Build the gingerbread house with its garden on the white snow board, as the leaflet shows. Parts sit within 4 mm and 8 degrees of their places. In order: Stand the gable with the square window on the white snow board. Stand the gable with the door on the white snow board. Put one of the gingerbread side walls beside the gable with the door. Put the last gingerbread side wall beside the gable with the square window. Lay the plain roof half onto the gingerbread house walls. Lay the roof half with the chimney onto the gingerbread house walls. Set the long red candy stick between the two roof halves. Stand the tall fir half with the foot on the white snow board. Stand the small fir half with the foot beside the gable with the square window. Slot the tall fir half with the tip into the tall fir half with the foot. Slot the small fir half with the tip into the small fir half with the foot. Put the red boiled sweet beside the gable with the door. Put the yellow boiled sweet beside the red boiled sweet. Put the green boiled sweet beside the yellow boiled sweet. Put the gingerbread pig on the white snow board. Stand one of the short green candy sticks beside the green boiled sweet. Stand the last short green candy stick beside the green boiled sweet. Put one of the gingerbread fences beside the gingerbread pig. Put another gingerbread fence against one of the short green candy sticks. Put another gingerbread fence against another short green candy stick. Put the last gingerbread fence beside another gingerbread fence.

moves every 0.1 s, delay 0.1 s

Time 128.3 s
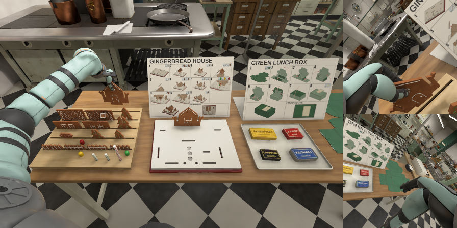C546 R625552282499600499573501569081t513490603i518589604m503590605e626520194 L432605401500600500499500400001t512469605i517455606m504454605e401572311

L531465482
L540482478
L545499474
L547508473
L547511474
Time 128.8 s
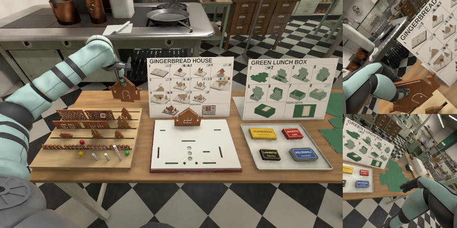C546 R625552282499600499573501569081t513490603i518589604m503590605e625520194 L454599389500600500499500400001t512468605i517455606m504454605e403571313

L546512474499499500500
L546512473
L546511473
L546511474500500499500
L545511474
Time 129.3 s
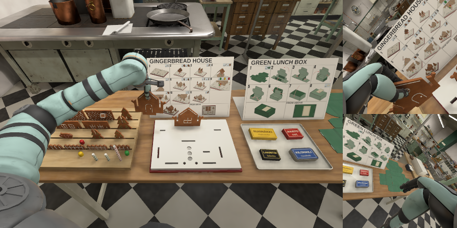C546 R625552282499600499573501569081t513490603i518589604m503590605e625520194 L479606375500600500500500400001t512468605i517455606m504454605e414578318

L545511473
L545512473
L546511474
L545511474
L543512475
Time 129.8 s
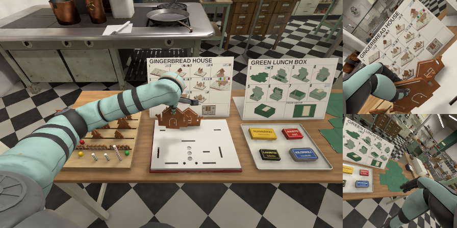C546 R625552282499600499573501569081t513490603i518589604m503590605e625520194 L505613361500600500500500400001t512468605i517455606m504454605e434585321

L534514479
L523516485
L511514492
L502510497
L498505499
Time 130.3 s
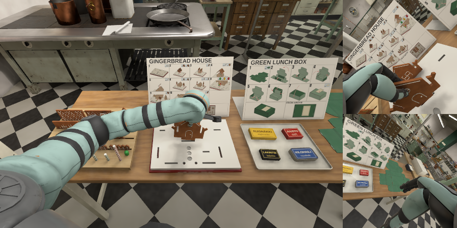C546 R625552282499600499573501569081t513490603i518589604m503590605e625520194 L517621355500600500500500400001t512468605i517455606m504454605e443590320

L498501500
hold
hold
L499498499
L499498499500499500500
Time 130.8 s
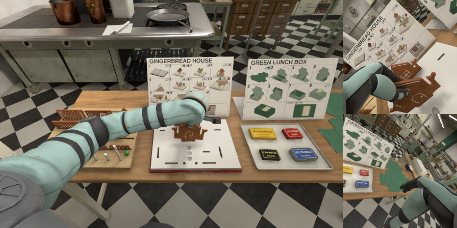C546 R625552282499600499573501569081t513490603i518589604m503590605e625520194 L517622355500600500500500400001t512468605i517455606m504454605e443591320

L498499500501498499500
L498499500502497498500
L498500500503497498500
L498501500503496498500
L498500500502497498500
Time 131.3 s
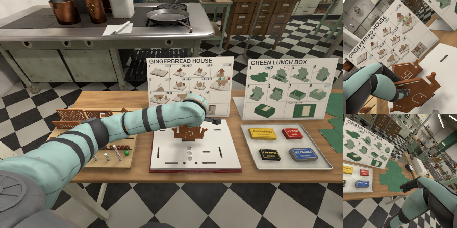C546 R625552282499600499573501569081t513490603i518589604m503590605e625520194 L517623355503600504506504400001t512468605i517455606m504454605e443592319

hold
L499499500501500500500
hold
hold
L498499499
L498502499
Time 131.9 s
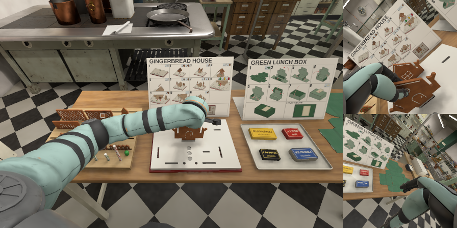C546 R625552282499600499573501569081t513490603i518589604m503590605e625520194 L517623355503600505507505400001t512468605i517455606m504454605e443592318

L499504500
L499504500
L498504499
L499504499
L499504499
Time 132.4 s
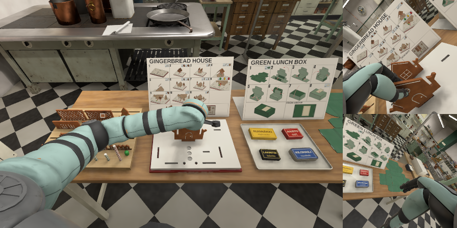C546 R625552282499600499573501569081t513490603i518589604m503590605e625520194 L516626355503600505507505400001t512468605i517455606m504454605e443593318

L499504499
L499504500
L498503500
L498502499
hold
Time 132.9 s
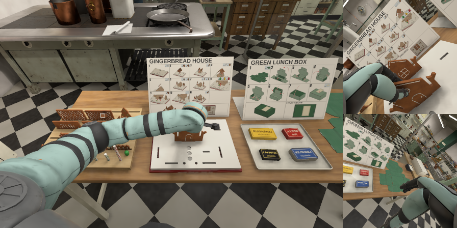C546 R625552282499600499573501569081t513490603i518589604m503590605e625520194 L516629356503600505507505400001t512468605i517455606m504454605e442594317

hold
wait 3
L498499500
hold
Lt503487495i500510496
hold
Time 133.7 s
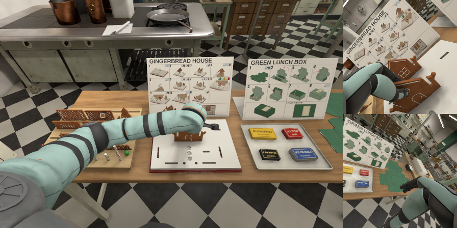C546 R625552282499600499573501569081t513490603i518589604m503590605e625520194 L516629356503600505507505400001t512469605i517456606m504454605e442594317

hold
Lt501491498i499506498m500502499
Lt500498500i499501500m500501500
Lt500501500i499499500m500499500
Lt500501500i500499500m500499500
L498500499t500502500i500498500m500498500
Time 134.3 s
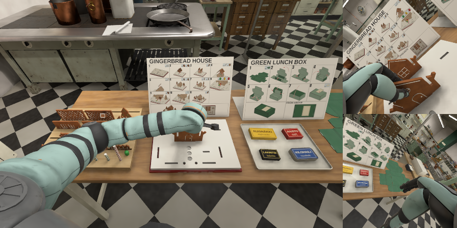C546 R625552282499600499573501569081t513490603i518589604m503590605e625520194 L516629356503600505507505400004t512470605i517455606m504453605e442594317

Lt500502500i500494501m500497500
Lt500504499i500494498m500495500
Lt501504499i500488498
Lt501501500i501493499
Li501496500
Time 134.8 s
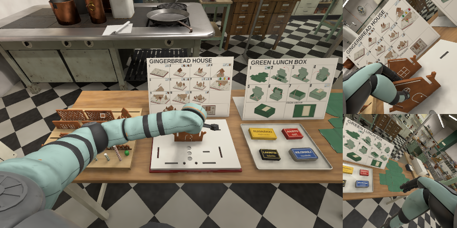C546 R625552282499600499573501569081t513490603i518589604m503590605e625520194 L516629356503600505507505400014t512475604i517448605m503448605e442594317

Li500501501
Lt500499500i500502500
hold
hold
L499489500t500503500i500497500m500497500
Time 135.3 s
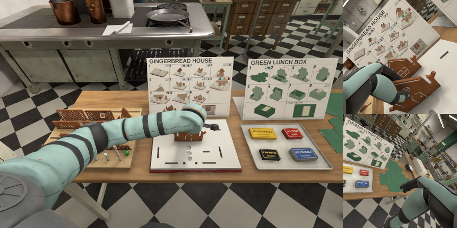C546 R625552282499600499573501569081t513490603i518589604m503590605e625520194 L516629356503600505507505400014t513474605i518448605m503448605e442594317

L499479500e502492505
L499474499e502491507
L498473499e502492506
L490478501
L479485503
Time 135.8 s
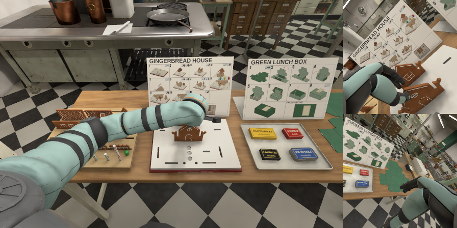C546 R625551282499600499573501569081t513490603i518589604m503590605e625520194 L515618356503600505507505400020t513477605i518445605m503445605e441590320

L465495505
L454501507499501501500
L450503509
L449504509499501501500
L448505508
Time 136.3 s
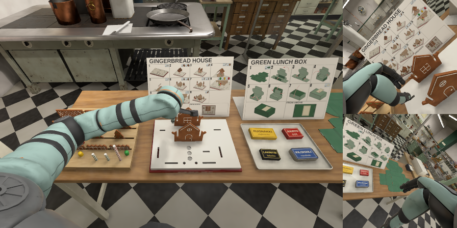C546 R625551282499600499573501569081t513490603i518589604m503590605e625520194 L494617359503600504505504400020t513477605i518445605m503445605e419587315

L448505508499501501500
L449504509
L449504509499501500500
L449504508499501500500e463478479
L449505508500501501500e467476479
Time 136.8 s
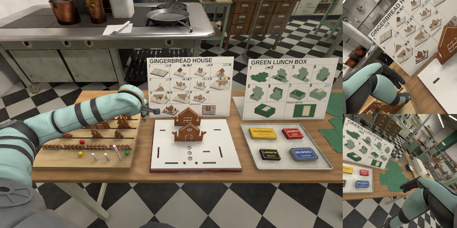C546 R625551282499600499573501569081t513490603i518589604m503590605e625520194 L466620364502600502503502400020t513477605i518445605m503445605e396578304

L449504508500501501500e471477479
L449504508499501501500
L449504508
L449504508499501500500
L450505508
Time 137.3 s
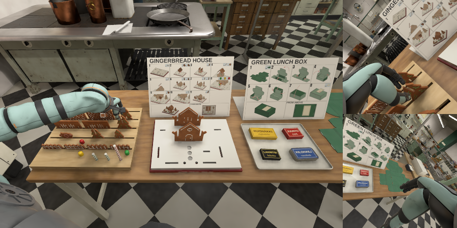C546 R625551282499600499573501569081t513490603i518589604m503590605e626520194 L437623369501600501501501400020t513477605i518445605m503445605e383565293

L451506508500501501500
L454508507
L459511506
L468517505500500501500
L478522503
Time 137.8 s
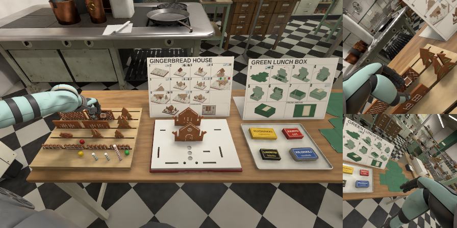C546 R625551282499600499573501569081t513490603i518589604m503590605e626520194 L412629374500600500499500400020t513477605i518445605m503445605e380560288

L489523501500500500500
L497523499
L500521499
L501517499
L500509498
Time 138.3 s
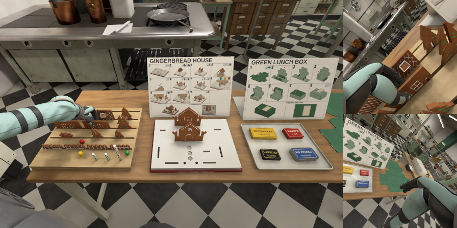C546 R625551282499600499573501569081t513490603i518589604m503590605e626520194 L408642374500600500499500400020t513477605i518445605m503445605e382570288

L500502498
hold
hold
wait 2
L501497499
hold
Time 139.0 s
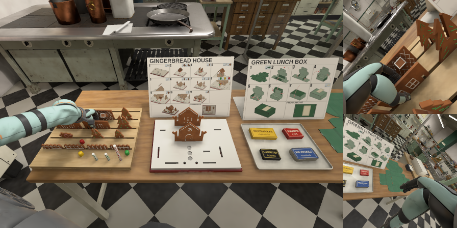C546 R625551282499600499573501569081t513490603i518589604m503590605e626520194 L408644374500600500499500400020t513477605i518445605m503445605e382570288

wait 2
Lt500493500i500506500m500505500
hold
Lt500493500i500506500m500506500
Lt500494500i500506500m500506500
Lt500494500i500506500m500506500
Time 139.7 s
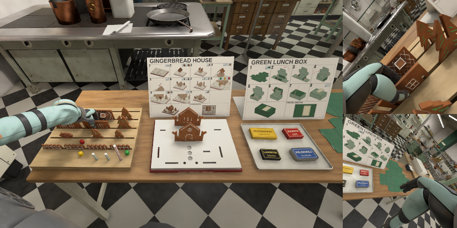C546 R625551282499600499573501569081t513490603i518589604m503590605e626520194 L408644374500600500499500400007t513470605i518451606m503450606e382570288

Lt500494500i500507500m500506500
Lt500496498i500503499m500502499
Lt501491496i499505497m500502498
Lt501486494i499507496m500503497
hold
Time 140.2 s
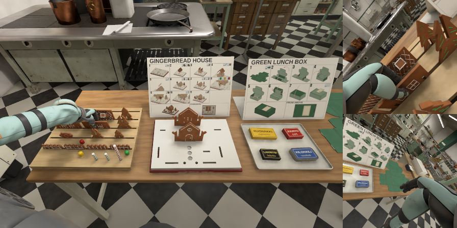C546 R625551282499600499573501569081t513490603i518589604m503590605e626520194 L408644374500600500499500400002t513468605i518454606m503453606e382570288

hold
L500487499t501489496i499508497
L501474499
L502466498500501500500
L504460498500502500500
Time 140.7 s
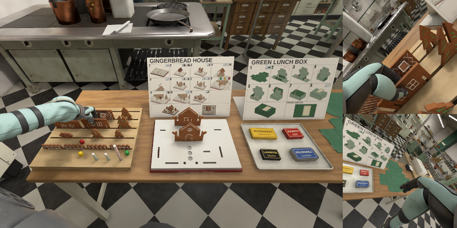C546 R625551282500600499573501569081t513490603i518589604m503590605e626520194 L409637374500600500499500400002t513467604i517453605m503453605e380563288

L510455498500504500500
L518453498500507500500
L529459498499511500500
L538467497499514500500
L544478496500516499500
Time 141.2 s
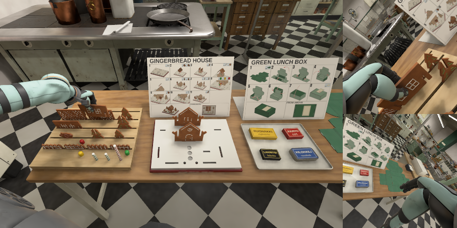C546 R625551282500600499573501569081t513490603i518589604m503590605e626520194 L419615374499600500486500401002t513467604i517453605m503453605e380550290

L547488496500517499500
L548492496500518500500
L548493496500518500500
L548493496500518499500
L548494495500518499500
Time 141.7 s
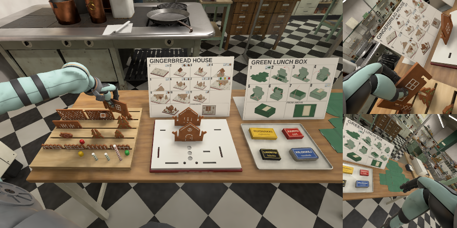C546 R625551282500600499573501569081t513490603i518589604m503590605e626520194 L445610372499600500454500411002t513467604i517453605m503453605e386559298

L548494495500518499500
L548493496500518499500
L548493496500518500500
L547494496500517500500
L547494496500517499500
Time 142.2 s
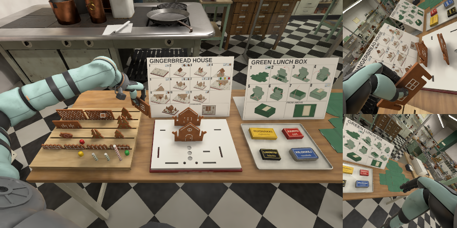C546 R625551282500600499573501569081t513490603i518589604m503590605e626520194 L472607370499600500426499432002t513467604i517453605m503453605e399568311

L547493495500518499500
L547493495500518499500
L547493495500518499500
L547493496500517500500
L547494496501517500500
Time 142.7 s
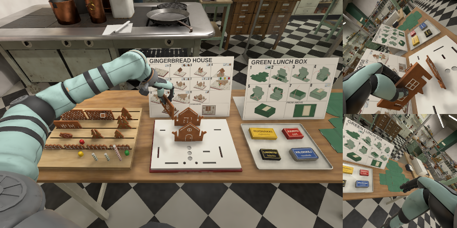C546 R625551282500600499573501569081t513490603i518589604m503590605e625520194 L498604368500600499408499462002t513467604i517453605m503453605e419571322

L546496496501517499500
L544499495500517499500
L541506495500515500500
L535513496501513500500
L524520498501509499500
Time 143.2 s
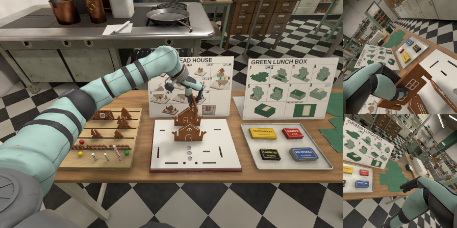C546 R625551282499600499573501569081t513490603i518589604m503590605e625520194 L523606367499600499400499492002t513467604i517453605m503453605e442573327

L512525498501505499500
L503520499
L499512499
L498505499
hold
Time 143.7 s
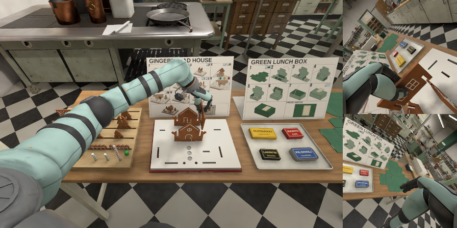C546 R625551282499600499573501569081t513490603i518589604m503590605e625520194 L529616366500600500400500499002t513467604i517453605m503453605e447578326

hold
hold
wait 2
L498499499
hold
L498499500
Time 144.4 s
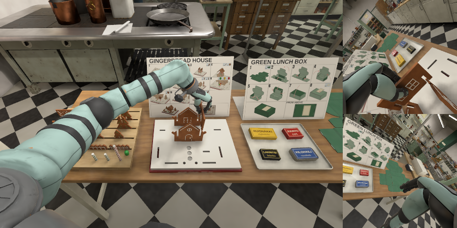C546 R625551282499600499573501569081t513490603i518589604m503590605e625520194 L528616366500600500400500499002t513467604i517453605m503453605e446578326

hold
L499498499
hold
L499501500499501499500
L499503500
L499504500499501498500
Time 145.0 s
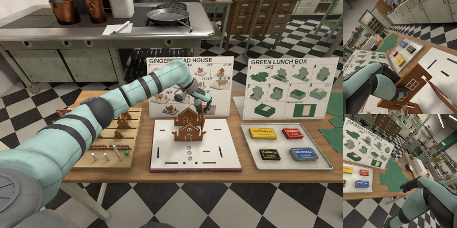C546 R625551282499600499573501569081t513490603i518589604m503590605e625520194 L528617367501600499400501500002t513467604i517453605m503453605e447579326

L499504500500502498500
L499504500
L498503500
L498503499
L499504499
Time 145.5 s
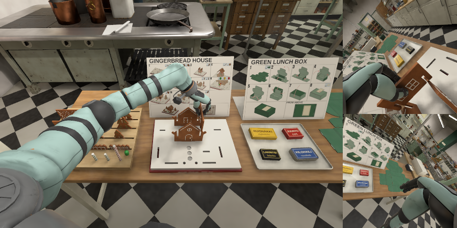C546 R625551282499600499573501569081t513490603i518589604m503590605e625520194 L528620367502600499400502502002t513467604i517453605m503453605e447581325

L499504499
L499504499
L499504499
L499504499t500489496m501505498
L499504499
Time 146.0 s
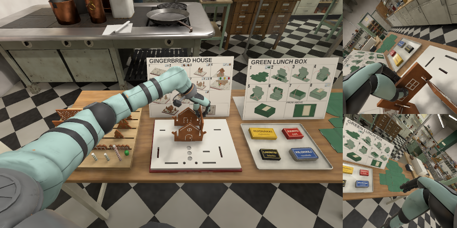C546 R625551282499600499573501569081t513490603i518589604m503590605e625520194 L528623367502600499400502502002t513467604i517453605m503453605e448582324

L499504499
L499504499
L499503499
L498503499
L498504500
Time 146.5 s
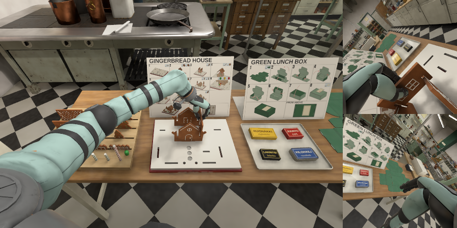C546 R625551282499600499573501569081t513490603i518589604m503590605e625520194 L528626367502600499400502502002t512467604i517453605m504453605e448584323

L499504500
L499504499
L499504499
L499504499
L499504499
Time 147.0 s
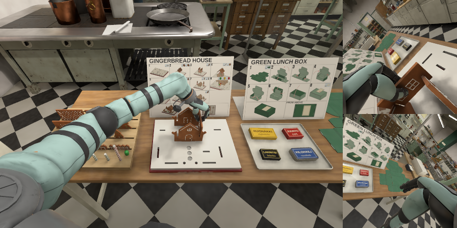C546 R625551282499600499573501569081t513490603i518589604m503590605e625520194 L528630367502600499400502502002t512467604i517453605m504453605e449585323

L499504499
L499504499
L498504499
L498504499
L499504499
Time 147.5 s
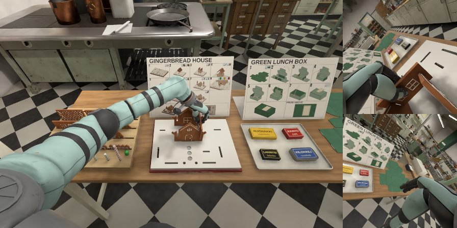C546 R625551282499600499573501569081t513490603i518589604m503590605e625520194 L528633367502600499400503502002t512467604i517453605m504453605e449586322

L499504499
L499504499
L499504499
L499504499
L499503499
